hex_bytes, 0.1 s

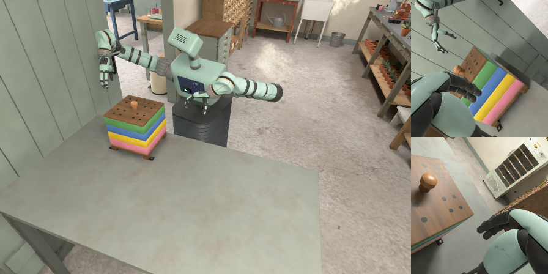R -451 556 1082, 0 100 -1, -3 -1 -100, 70, tips 13 -2 105, 18 81 106, 3 81 105. L -17 608 948, -21 97 -7, 92 18 -34, 70, tips 12 2 105, 18 -81 105, 4 -80 105. Base. Camera 858, 3 63 77, 100 -4 0

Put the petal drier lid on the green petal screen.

7B57D58037FE8027DB1F980080080080080080080080080080480A7F3800800800215800800800800800800800800800800800800
